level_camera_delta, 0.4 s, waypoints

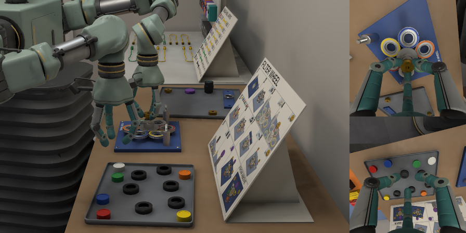R -138 441 1097, 0 100 0, 65 0 76, 37, tips 0 -27 146, 23 13 147, -23 13 147. L -75 495 1428, 0 100 0, -100 0 -8, 23, tips 0 18 146, 17 -11 146, -18 -10 146. Base. Camera 573, 0 33 94, 100 -1 0

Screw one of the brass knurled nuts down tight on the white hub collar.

R500500500t500501500i500500500m500500500 L500500500500596499485t500486493i483510491m518511490 B500500500
